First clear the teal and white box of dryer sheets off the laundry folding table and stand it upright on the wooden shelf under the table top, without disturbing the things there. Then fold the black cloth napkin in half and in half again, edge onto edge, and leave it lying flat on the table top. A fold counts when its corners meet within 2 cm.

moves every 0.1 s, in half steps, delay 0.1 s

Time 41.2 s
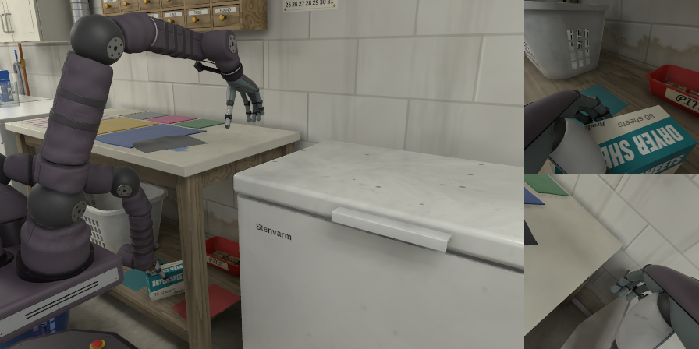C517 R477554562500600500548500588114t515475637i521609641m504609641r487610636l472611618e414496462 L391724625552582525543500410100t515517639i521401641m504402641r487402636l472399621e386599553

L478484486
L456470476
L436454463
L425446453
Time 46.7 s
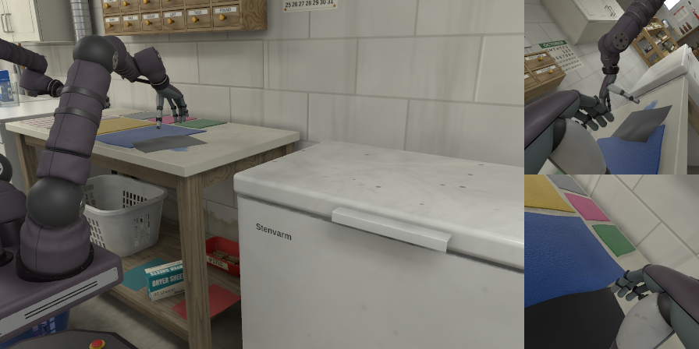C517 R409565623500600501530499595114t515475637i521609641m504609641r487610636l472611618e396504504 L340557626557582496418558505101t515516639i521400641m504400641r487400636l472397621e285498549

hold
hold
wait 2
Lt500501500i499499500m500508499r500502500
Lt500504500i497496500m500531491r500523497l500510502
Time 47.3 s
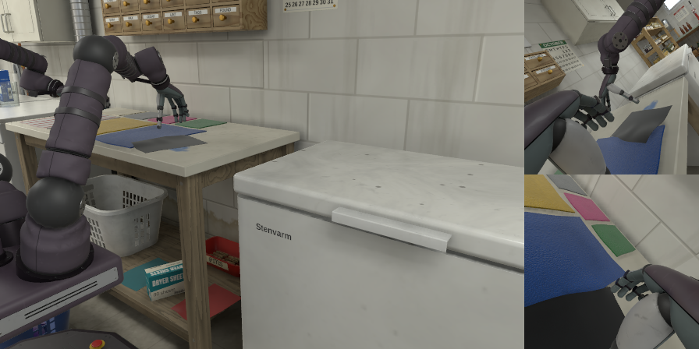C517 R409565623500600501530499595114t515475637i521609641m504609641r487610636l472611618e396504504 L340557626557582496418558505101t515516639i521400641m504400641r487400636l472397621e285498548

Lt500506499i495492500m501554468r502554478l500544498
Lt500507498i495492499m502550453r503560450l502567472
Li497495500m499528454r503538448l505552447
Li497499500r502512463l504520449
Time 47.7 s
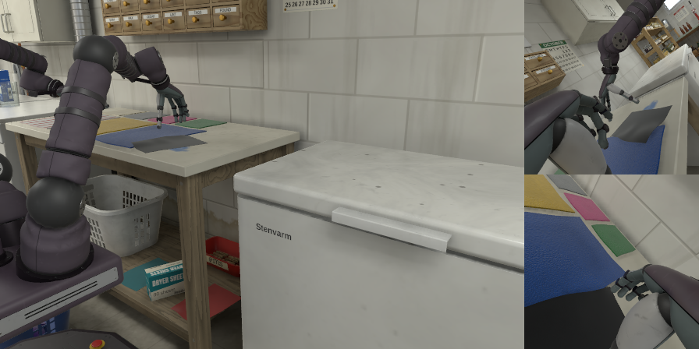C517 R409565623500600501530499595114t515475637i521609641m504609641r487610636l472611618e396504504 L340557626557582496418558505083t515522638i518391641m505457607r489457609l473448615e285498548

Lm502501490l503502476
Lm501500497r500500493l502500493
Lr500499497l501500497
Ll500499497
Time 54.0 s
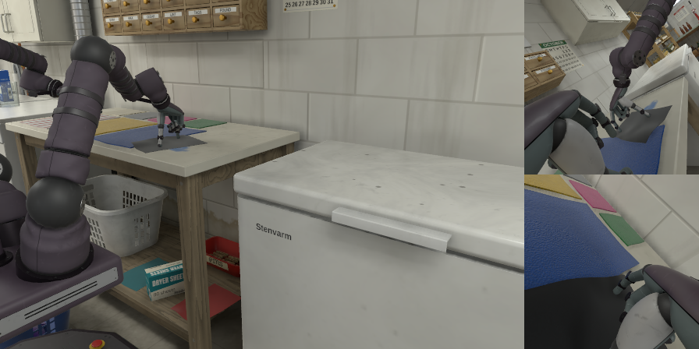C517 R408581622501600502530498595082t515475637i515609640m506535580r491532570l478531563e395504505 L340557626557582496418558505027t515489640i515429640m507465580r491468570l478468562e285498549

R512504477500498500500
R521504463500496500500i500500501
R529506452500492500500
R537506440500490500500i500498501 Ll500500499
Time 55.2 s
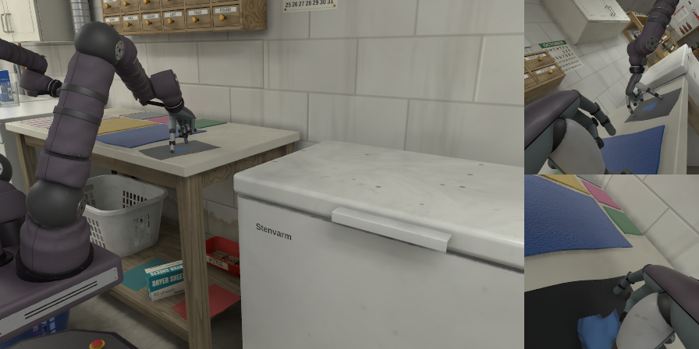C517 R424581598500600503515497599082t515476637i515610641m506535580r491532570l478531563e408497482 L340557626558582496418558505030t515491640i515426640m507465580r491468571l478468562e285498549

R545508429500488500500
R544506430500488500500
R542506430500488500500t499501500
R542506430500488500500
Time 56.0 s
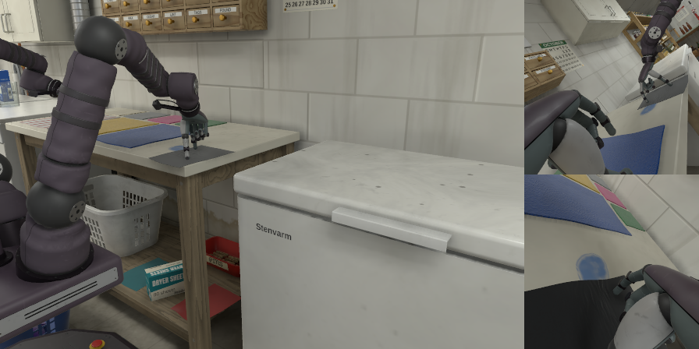C517 R437581578500600502503498600081t515476637i515609640m506535580r491532570l478531563e414496467 L340557626557582496418558505030t515491640i515426640m507465580r491468571l478468562e285498549

hold
Rt499500500
hold
hold
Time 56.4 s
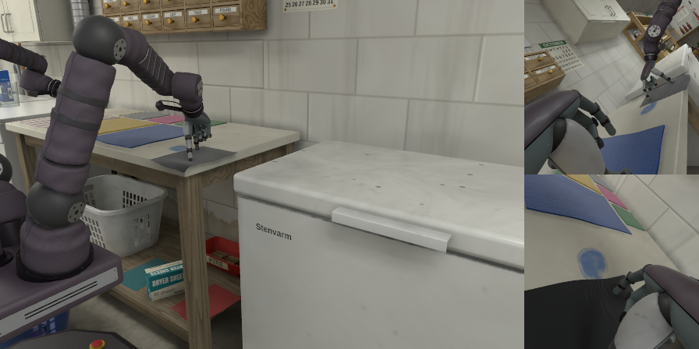C517 R439581575499600502501498600081t515476637i515610641m506535580r491532570l478531563e415496465 L340557626557582496418558505030t515491640i515426640m507465580r491468571l478468562e285498549

Rt499500499
hold
Rt497500499
Rt497501500i500498500
Rt498502501
hold
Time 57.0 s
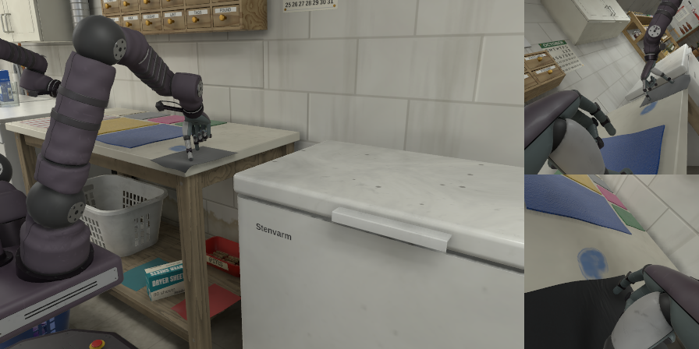C517 R439581575499600503501497600082t513475636i515610640m506535580r491532570l478531563e415496464 L340557626557582496418558505030t515491640i515426640m507465580r491468571l478468562e285498549

R501498498
R499488497t499503501
R500474496
R500452496t500501500
R500434496t502498500i500501500
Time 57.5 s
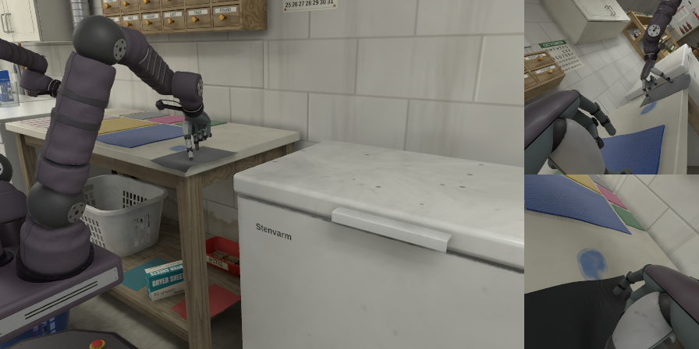C517 R439579574499600503501497600079t512478637i515608641m506535580r491532570l478531563e414496463 L340557626557582496418558505030t515491640i515426640m507465580r491468571l478468562e285498549

R499444497
hold
R501488498t501500500
R501496498t501500500
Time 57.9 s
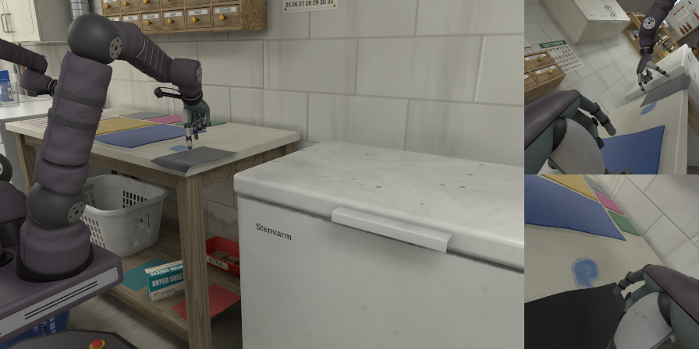C517 R439571574499600503501497600082t514475637i515609641m506535580r491532570l478531563e413496462 L340557626557582496418558505030t515491640i515426640m507465580r491468571l478468562e285498549

hold
hold
hold
hold
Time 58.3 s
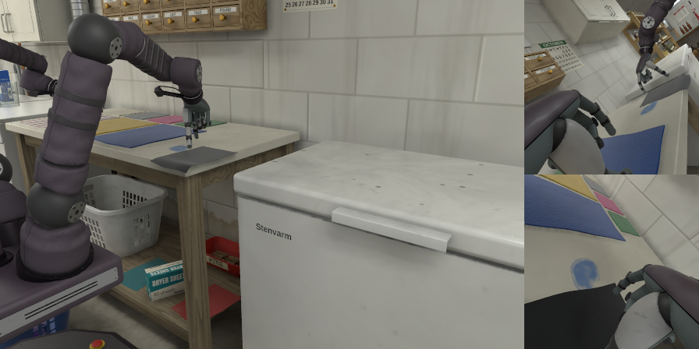C517 R439571574499600503501497600082t515475637i515609641m506535580r491532570l478531563e413496462 L340557626557582496418558505030t515491640i515426640m507465580r491468571l478468562e285498549

R499500497
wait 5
R500492482507494499500t500506502i500498500 L518500478500500496500
R503486463517488502500t500517503i500488500 L538504456500502491500
R505480442527480505500 L562506431498502486500
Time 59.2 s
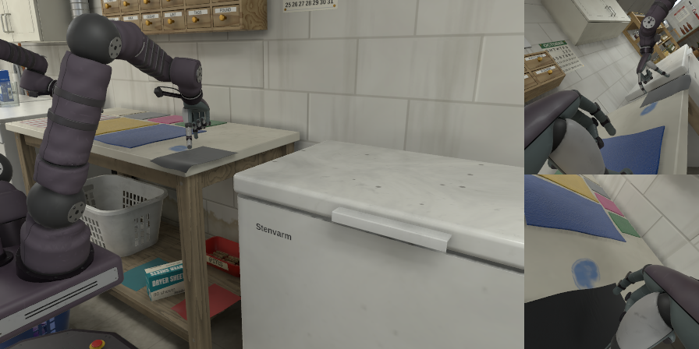C517 R439570572499600506498494600072t515482639i515604641m506535580r491532570l478531563e413495458 L343558623559581496420559505030t515491640i515426640m507465580r491468571l478468562e284498547

R505476428533476506500i500489500 L578508416499502484500
R506474422538474506500i500488500 L588508406498502481500
R505472420539472506500t500501500i500488500 L590510402499502479500
R507476420539474506500t500494498i500488500 L591510400499502479500
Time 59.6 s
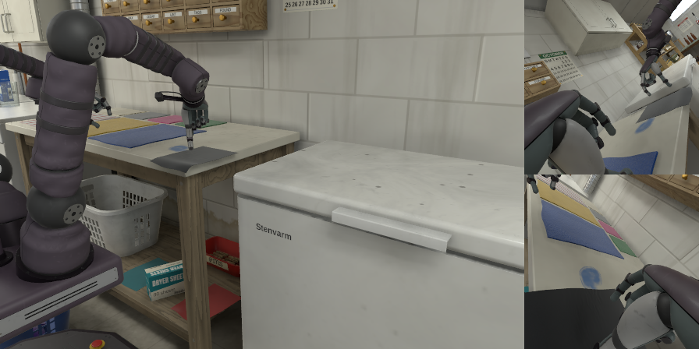C517 R439566561494596526484474595052t516494642i515587641m506535580r491532570l478531563e409495445 L357559608567574495426567506030t515490640i515426640m507465580r491468571l478468562e278497539

R505482424541474507500t499487497i500488500 L590510402499502479500
R506488427545482509500t500501500i500496500 L590510402499502479500
R506494431546488512500t500522501i501486497m500500497r500500497l500501498 L590510402497502479500
R507500434546494515500t500510500i500497500m500501500r500500501l501500500 L590512402497502480500
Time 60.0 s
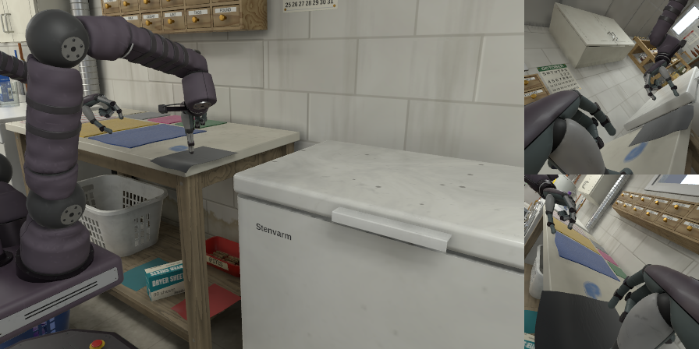C517 R440564550487588545475453585052t515490641i515578641m506535580r491532570l478531562e406495439 L371560594575566494434575506030t515490640i515426640m507465580r491468571l478468562e275498537

R507504434546496515500t500505499m500500501r500500501l500500501 L589512404497504480500
R507510437546496515500t500505498 L589512404499504479500
R506514440546498515500t500508499 L588512406499502479500
R505520446546498515500i500492498m500500499l500500499 L580520413499502479500
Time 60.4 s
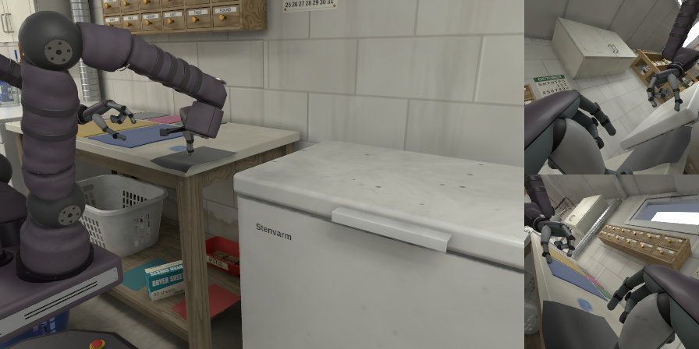C517 R440564541479572567478430568036t515504640i515574641m506535580r491532570l478532563e405496435 L387562577582557491443582506030t515490640i515426640m507465580r491468571l478468562e276497538

R505526451545498514500t501519499i502477494m500500496r500501497l500501497 L570530423498502481500
R506540458535498511500t500503500i500498500m500500499r500500499l501500500 L551546443
R506556462523498507500i499511502m500500502r500500501l500500501 L534562463499500493500
R502572474 L517574480
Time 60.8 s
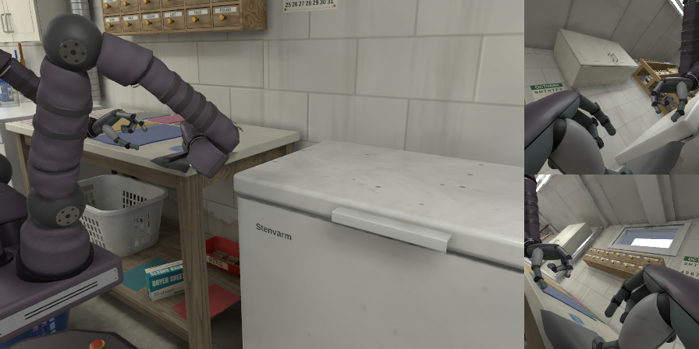C517 R441568533474552581483415549020t515514639i516564639m506535578r491533569l478532562e412497440 L399567564586549490451587506030t515490640i515426640m507465580r491468571l478468562e287496545

R498580486i500506501m500500501r500500501 L507578490
R494576499502498501500t500499500 L507572495
R489566508 L513560493
R484546519 L523540489
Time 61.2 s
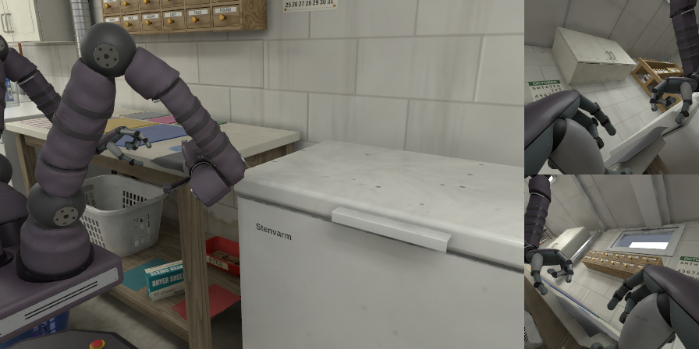C517 R441582531473549583484413546030t515510640i515575641m506535580r491532570l478532562e426501453 L402582563587548491452587505030t515490640i515426640m507465580r491468571l478468562e304499557

R478528527 L532522485
R474512534 L537508485
R472504537 L538502483
R472500537 L538500483
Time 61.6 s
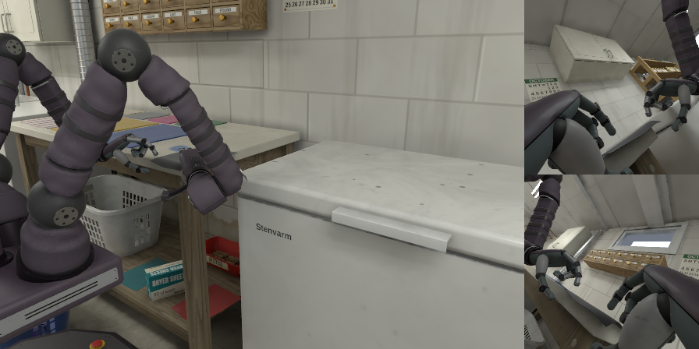C517 R437586536473549583484413546030t515510640i515575641m506535580r491532570l478532562e429503456 L407585561587549490452587505030t515490640i515426640m507465580r491468571l478468562e310500560

R474498534 L536498482
R482498522 L524498488
L513498493
hold
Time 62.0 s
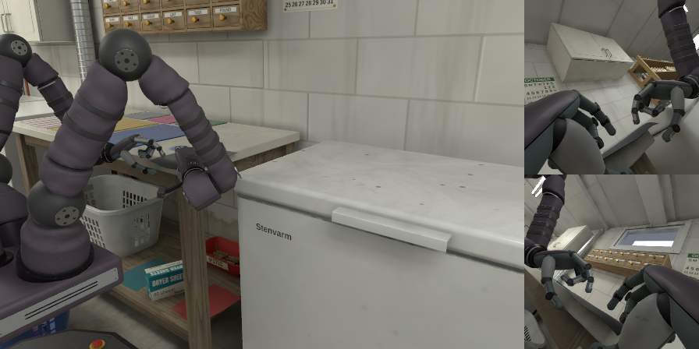C517 R434586541473549583484413546030t515510640i515575641m506535580r491532570l478532562e428503458 L413585558587549490452587505030t515490640i515426640m507465580r491468571l478468562e315501560

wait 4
R497498501 L496500500
hold
hold
hold
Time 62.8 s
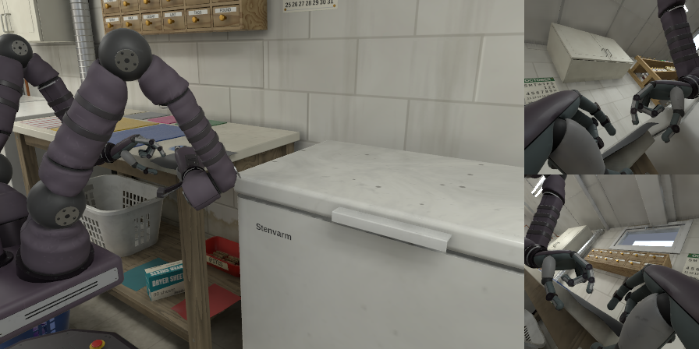C517 R433586542473549583484413546030t515510640i515575641m506535580r491532570l478532562e428503458 L413585558587549490452587505030t515490640i515426640m507465580r491468571l478468562e315501561

hold
R499490497t500505500i500495500 L497492501t500495500i500504500
R498482495 L496484500
R499474493i500495500 L494476499i500504500
R498470495i500495500 L494474499i500504500
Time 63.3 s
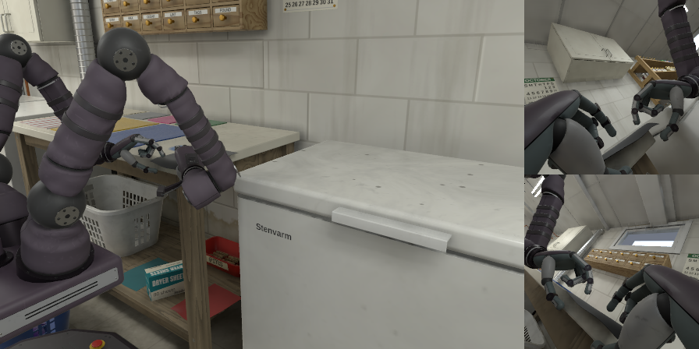C517 R433585541473549583484413546024t515514640i515570641m506535580r491532570l478532562e426502456 L412583558587548490452587505024t515486640i515429640m507465580r491468571l478468562e313500559

R500468496i500495500 L496474500i500504500
R499470497t500503500i500495500 L496476500t500497500i500504500
R500480496t500504500i500495500 Lt500496500i500504500
R500492496t500504500i500495500 L496494500t500495500i500504500
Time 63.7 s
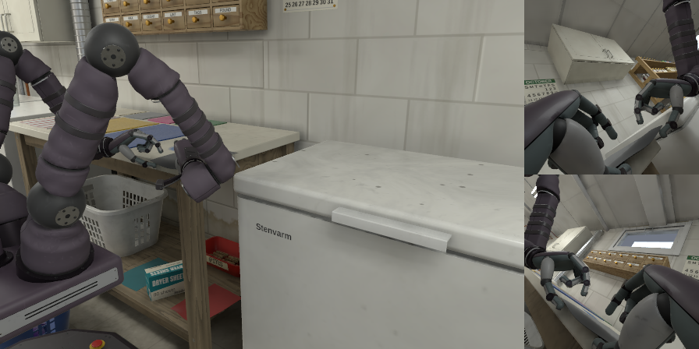C517 R434580541473549583484413546018t515516640i515564641m506535580r491532570l478532562e423500452 L412579558587549490452587505019t515484640i515434640m507465580r491468571l478468562e308498557

R500500496t500504500i500494500 L496502498t500495500i500504500
R500504496t500504500i500494500 L496506500t500495500i500504500
R500506496t500504500i500494500 Lt500495500i500504500
R500506496t500504500i500494500 L496506500t500495500i500504500
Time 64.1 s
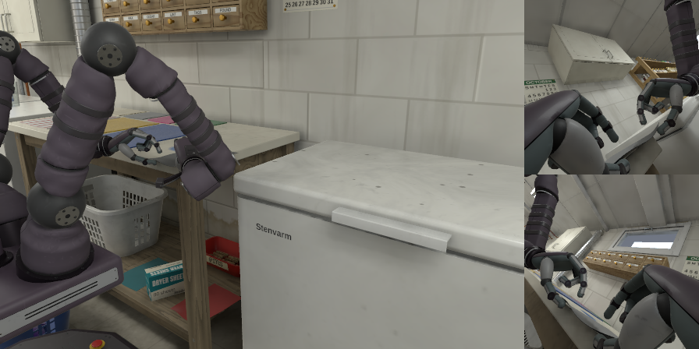C517 R434580540473549583484413546010t515521640i515557641m506535580r491532570l478532562e423500452 L411580558587549490452587505011t516478640i515439640m507465580r491468571l478468562e309499557

R499506497t500505500i500494500 L496506498t500495500i500504500
R499504497t500505500i500494499 L495506497t499495500i499504500
R499504497t500505500i500494499 L496504498t499495500i499505500
R500504496t500505500i500495500 L496504500t500495500i500505500
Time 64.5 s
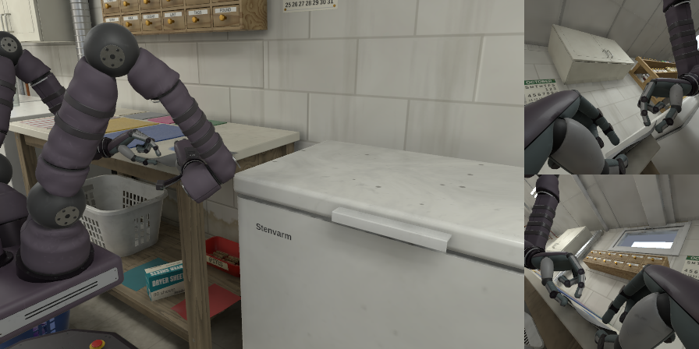C517 R434581540473549583484413546001t516526640i515550641m507535580r491532570l478532562e424500453 L411581558587549490452587505003t515472640i515444641m507465580r491468571l478468562e310499558

R500506496t500505500i500496500 L496506500t500495500i500505500
R499506497t499505500i500495500 L496506500t500495500i500505500
R499504497t499506500 L496506498t500495500i500505500
R499504497t500507499 L496504498t500495500i500506500
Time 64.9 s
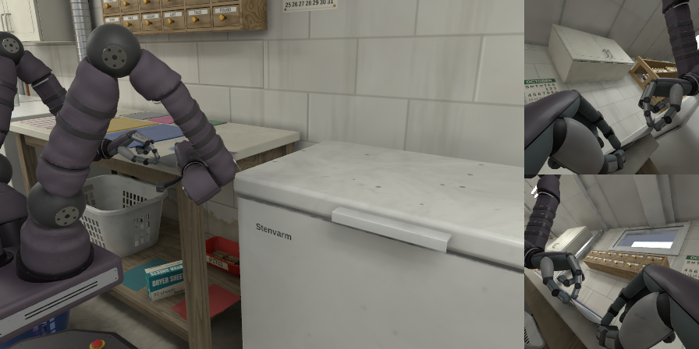C517 R434582539473549583484413546000t515531640i515545641m507535580r491532570l478532562e425501454 L410582558587549490452587505000t515466640i515450641m507465580r491468571l478468562e310499558

Rt500504499 Lt500493499i501507499
R498500499t500508498i501491497m500500499r500500499l500500499 Lt500496499i501504499
Rt501512496i503487494m500500496r500500496l500500497 Lt501491497i502509496m500500499r500500499
Rt501514496 Lt501487496i502513495m500500496r500500496l500499497
